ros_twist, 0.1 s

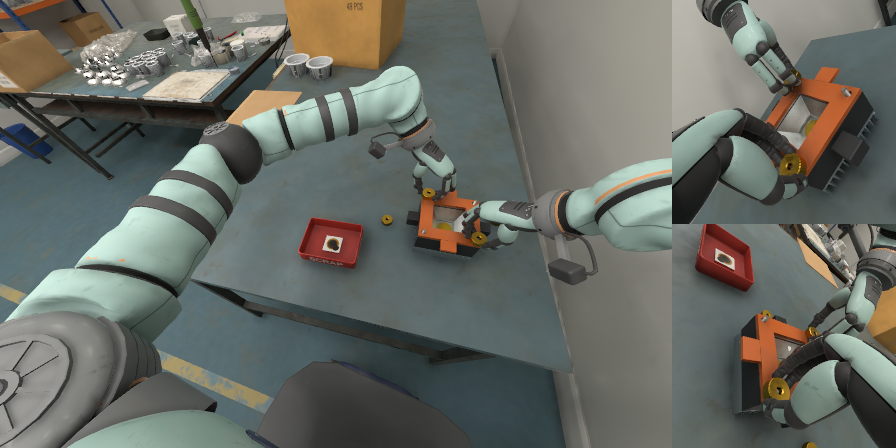R 488 -99 85, -1 -1 -100, 56 83 -1, 19, tips 12 24 104, 19 56 105, 4 57 105. L 575 4 85, 0 0 -100, 18 98 0, 19, tips 14 -24 104, 18 -56 105, 3 -55 104. Base. Camera 214 32 465, 49 29 -82, 36 -92 -11

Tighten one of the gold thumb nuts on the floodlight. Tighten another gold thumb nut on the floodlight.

right_twist: {linear: {x: 0.011, y: -0.003, z: 0.000}, angular: {x: 0.04, y: -0.07, z: -1.86}}
right_gripper: {position: 0.004}
right_thumb: {thumb_x: -0.010, thumb_y: -0.006, thumb_z: 0.008}
right_index: {index_x: 0.000, index_y: 0.000, index_z: 0.000}
right_middle: {middle_x: 0.000, middle_y: 0.000, middle_z: 0.000}
left_twist: {linear: {x: 0.000, y: 0.006, z: 0.008}, angular: {x: -0.05, y: 0.02, z: -1.82}}
left_gripper: {position: 0.004}
left_thumb: {thumb_x: -0.013, thumb_y: 0.013, thumb_z: 0.009}
left_index: {index_x: 0.000, index_y: 0.000, index_z: 0.000}
left_middle: {middle_x: 0.000, middle_y: 0.000, middle_z: 0.000}
cmd_vel: {linear: {x: 0.000, y: 0.000}, angular: {z: 0.00}}
